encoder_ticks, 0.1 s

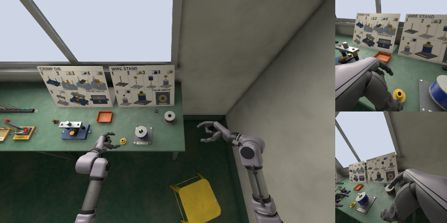R joints -7 23 121 65 -62 24, 440 -172 232, -7 82 -57, 100 9 0, 36, tips 15 11 124, 24 82 126, 5 44 74, -11 40 66, -27 38 59. L joints -16 15 104 13 -42 55, 444 319 80, 32 -50 -81, -79 -61 6, 45, tips 15 -6 125, 24 -88 126, 5 -43 74, -11 -40 67, -27 -37 60. Torso joints 578. Base. Head 0 62. Camera 224 0 872, 47 0 -88, 0 -100 0
1972,2307,3420,2786,1339,2326,36,15,11,124,24,82,126,5,44,74,-11,40,66,-27,38,59,1871,2218,3236,2196,1576,2674,45,15,-6,125,24,-88,126,5,-43,74,-11,-40,67,-27,-37,60,578,0,0,2048,2049,2754

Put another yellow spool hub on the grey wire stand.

1972,2307,3420,2786,1339,2326,36,15,11,124,24,82,126,5,44,75,-11,40,66,-27,38,59,1880,2203,3208,2193,1594,2660,36,15,-12,125,24,-83,126,5,-43,74,-11,-39,66,-27,-37,59,578,0,0,2048,2048,2754
